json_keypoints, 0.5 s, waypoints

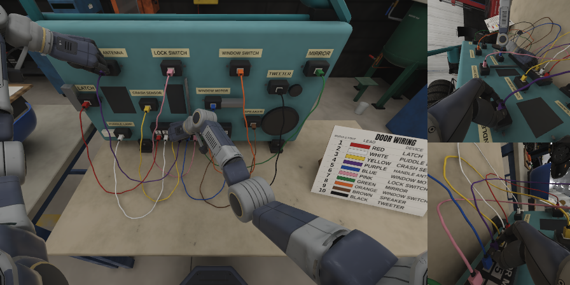R 657 155 135, 61 7 -79, -24 97 -10, 1, tips 24 38 122, 16 63 126, 7 45 62, -10 43 56, -22 42 51. L 655 364 447, 66 2 -75, 2 100 4, 4, tips 17 -34 124, 16 -59 125, 7 -45 63, -10 -43 56, -22 -42 51. Base. Head 0 48. Camera 112 3 710, 67 0 -74, 0 -100 0
{"right": {"points": [583.6, 146.3, 229.4, 659.5, 144.3, 135.9, 654.5, 164.7, 133.8], "thumb": [24.1, 37.7, 122.3], "index": [16.1, 62.6, 125.8], "middle": [6.5, 45.1, 62.4], "ring": [-10.3, 42.7, 55.8], "little": [-21.9, 41.8, 50.8]}, "left": {"points": [575.5, 361.2, 537.3, 654.9, 375.7, 447.8, 654.5, 352.1, 446.7], "thumb": [16.7, -33.8, 124.0], "index": [15.7, -59.2, 125.3], "middle": [6.7, -45.4, 62.7], "ring": [-9.8, -42.8, 55.8], "little": [-21.6, -41.8, 50.5]}, "base": [0.0, 0.0, 0.000], "head": [0.001, 0.838]}

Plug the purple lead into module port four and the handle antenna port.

{"right": {"points": [594.5, 144.2, 232.7, 667.8, 142.4, 137.1, 661.8, 161.3, 134.2], "thumb": [21.0, 62.7, 110.3], "index": [21.1, 33.4, 112.6], "middle": [6.5, 45.0, 63.4], "ring": [-10.6, 42.2, 56.2], "little": [-21.2, 41.0, 51.7]}, "left": {"points": [576.8, 360.9, 537.4, 656.2, 373.7, 447.8, 655.9, 353.8, 446.9], "thumb": [20.0, -63.1, 111.6], "index": [21.5, -30.9, 112.0], "middle": [6.7, -45.5, 62.8], "ring": [-10.0, -42.9, 56.6], "little": [-21.2, -41.8, 50.3]}, "base": [0.2, 0.0, 0.000], "head": [0.004, 0.837]}
